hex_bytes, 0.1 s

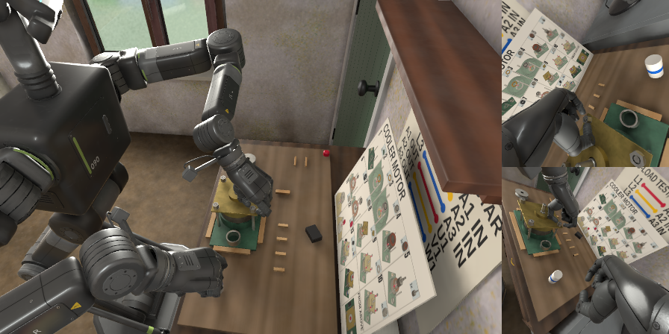R -111 581 275, -1 100 0, 89 1 45, 9, tips 17 30 106, 18 65 108, 6 43 74, -10 40 66, -21 39 59. L -12 642 498, 8 99 9, -76 0 65, 9, tips 18 -30 106, 18 -64 108, 6 -44 74, -10 -40 66, -22 -39 59. Base. Camera 744, -2 70 71, 100 3 0

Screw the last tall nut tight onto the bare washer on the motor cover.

800800800800800800E7B800800800800800800800800800800800800800800800800800800800800800F388007BF80080D83C801800800800800800800800800800800800800
